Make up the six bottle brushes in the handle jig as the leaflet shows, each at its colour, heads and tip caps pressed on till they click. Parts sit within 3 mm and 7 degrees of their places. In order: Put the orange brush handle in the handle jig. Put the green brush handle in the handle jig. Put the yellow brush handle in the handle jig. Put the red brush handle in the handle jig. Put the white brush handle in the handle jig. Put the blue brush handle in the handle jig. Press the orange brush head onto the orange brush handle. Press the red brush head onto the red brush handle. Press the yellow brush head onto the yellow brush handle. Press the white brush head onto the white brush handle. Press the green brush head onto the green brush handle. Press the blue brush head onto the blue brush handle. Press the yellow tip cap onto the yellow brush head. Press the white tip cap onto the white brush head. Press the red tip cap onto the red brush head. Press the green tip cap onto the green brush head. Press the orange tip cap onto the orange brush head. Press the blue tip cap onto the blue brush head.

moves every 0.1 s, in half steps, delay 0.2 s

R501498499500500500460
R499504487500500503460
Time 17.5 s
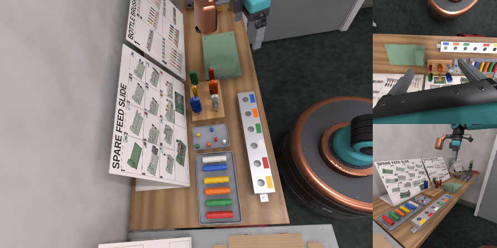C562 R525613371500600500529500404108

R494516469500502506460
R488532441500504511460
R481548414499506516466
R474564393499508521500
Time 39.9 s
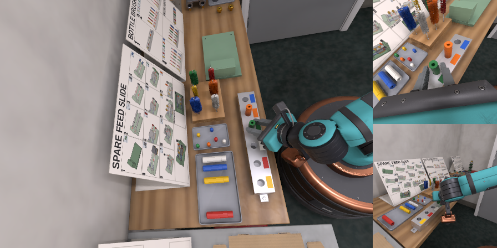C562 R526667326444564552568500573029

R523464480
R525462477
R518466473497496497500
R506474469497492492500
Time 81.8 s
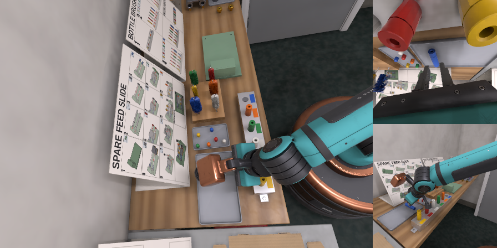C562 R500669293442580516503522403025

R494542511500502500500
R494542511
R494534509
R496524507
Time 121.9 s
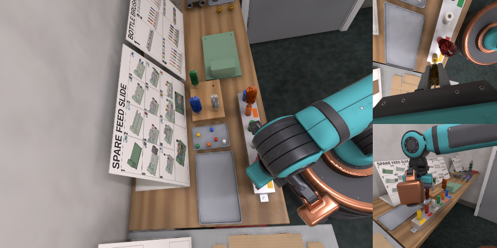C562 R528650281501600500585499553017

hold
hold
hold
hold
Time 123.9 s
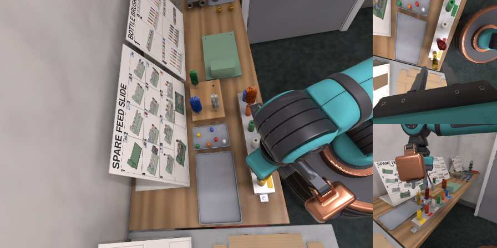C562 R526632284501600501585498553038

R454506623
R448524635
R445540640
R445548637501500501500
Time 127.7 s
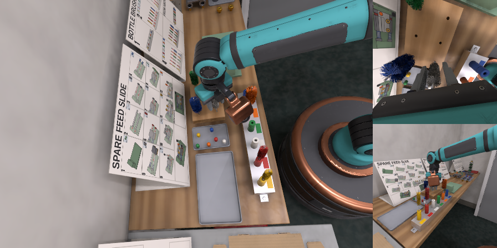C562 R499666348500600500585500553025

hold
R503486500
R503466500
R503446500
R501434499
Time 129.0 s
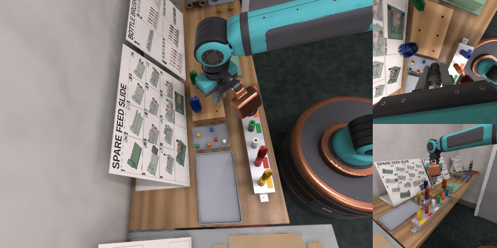C562 R505646339500600501585500553024

R579466398503500503500
R572472408
R560478422
R549486439500500500500
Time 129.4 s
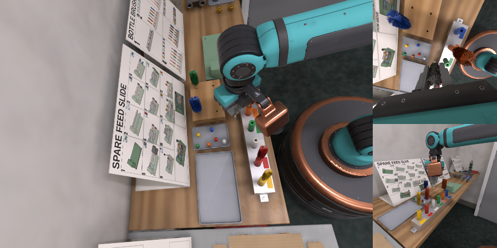C562 R518641322498600503585500553024

R539496452
R532504459
R524514470
R517524480
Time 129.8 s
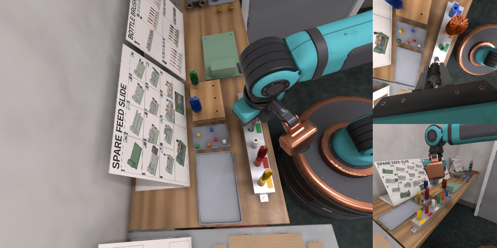C562 R525639314498600504585500553024

R508526491
hold
R503506500
R503500500
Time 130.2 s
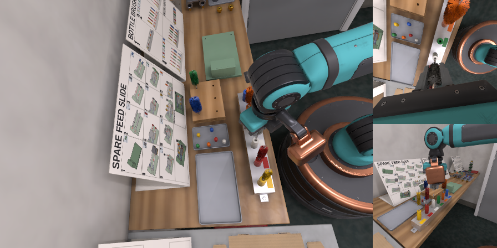C562 R527644311498600503585500553024

hold
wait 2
R501502499
R500506500501500499500
R500510500
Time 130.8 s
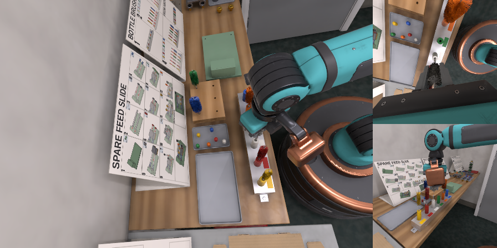C562 R527644310498600503585500553024

R501512501
R503512500
R503512500
R503512500
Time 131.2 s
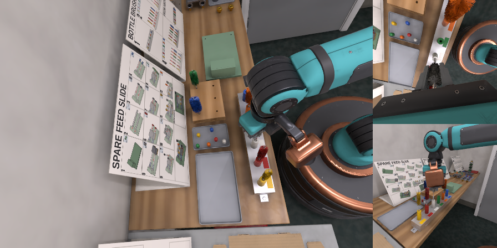C562 R527646310499600504585499553024

R501512501
R501512501
R501516501
R503516500
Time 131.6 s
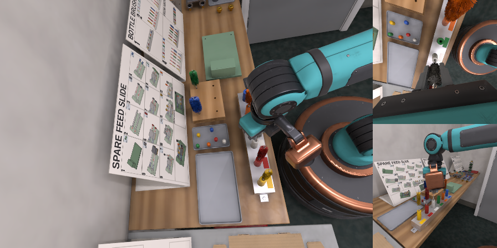C562 R527648310499600504585499553024

R503518500
R501520499
R500524500
R501524501
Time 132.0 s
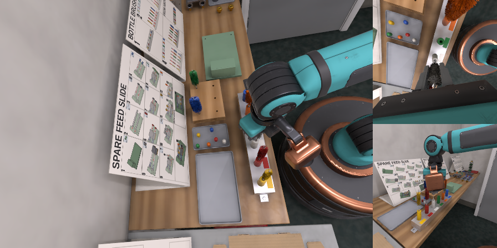C562 R527650310499600504585499553024

R503522500
hold
R500498500
R501498501
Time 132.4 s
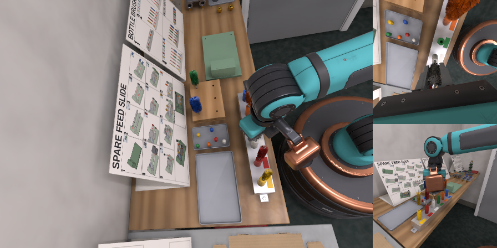C562 R527650310498600504585499553024

hold
hold
hold
hold
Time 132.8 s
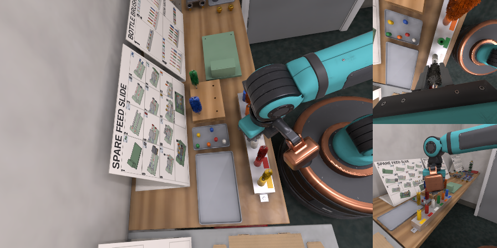C562 R527650310499600504585499553024

R503500500500500500518
hold
hold
hold
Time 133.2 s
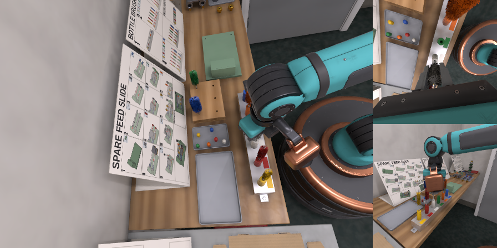C562 R527650310499600504585499553039

R501488501
R501468499
R501448499
R501432499
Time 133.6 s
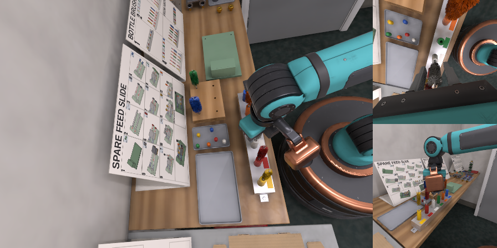C562 R527648310499600504585499553042

R501428501
R501434501
R497448508
R487462518
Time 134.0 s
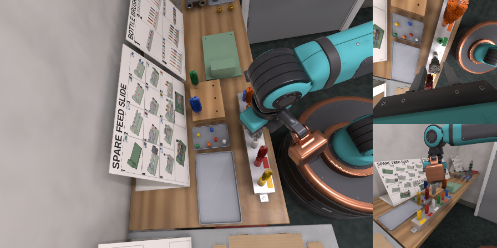C562 R527636310499600504585499553042

R478478534
R466490548
R455502565499500499500
R441512585
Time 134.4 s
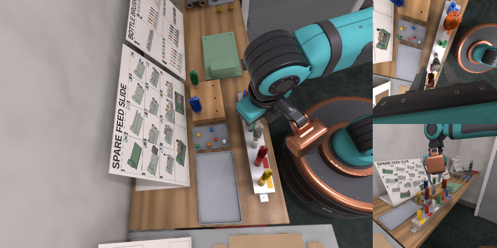C562 R524633315499600504585499553042

R428520604
R421526616500500500500
R417528623499500501500
R416530625499500501500
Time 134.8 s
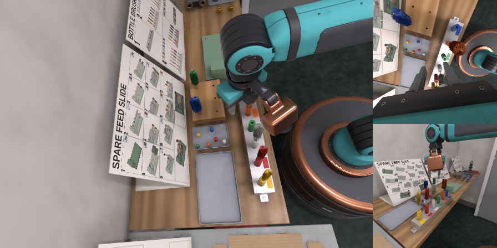C562 R510637333500600502585499553042

R416530622
R418528616500500500500
R425526606500500500500
R437522592500500500500
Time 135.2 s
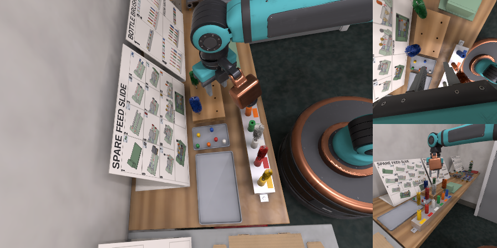C562 R495642354500600501585500553042

R449518574500500500500
R462512555
R475508540
hold
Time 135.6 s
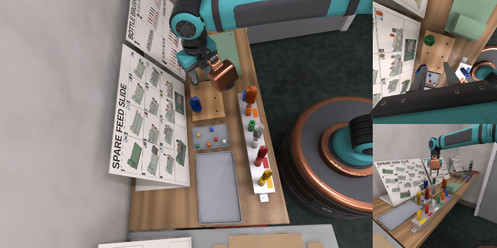C562 R486645366500600500585500553042

hold
R500498500
hold
hold
R499518507
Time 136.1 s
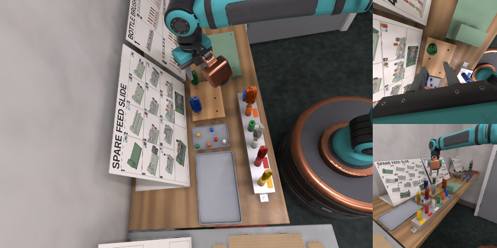C562 R485646368500600500585500553042

R493540516
R489564526
R485574530
R487570527
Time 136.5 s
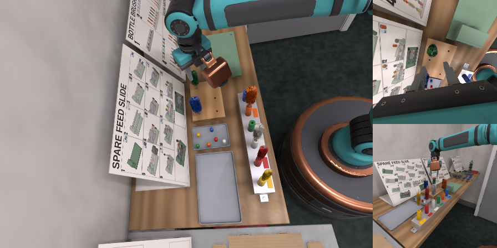C562 R484652370500600500585500553042

R486562523
R490546516
R494534511
R499518507
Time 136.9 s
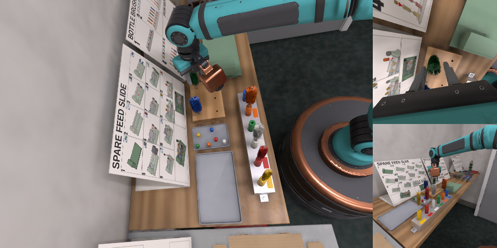C562 R481662374500600500585500553042

hold
hold
hold
R501498499500500500460
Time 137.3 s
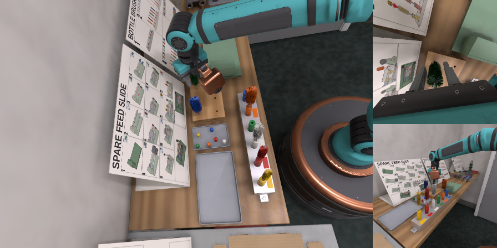C562 R481666376500600500585500553042

R501498499500500500460
R501498499500500500468
hold
R503494500
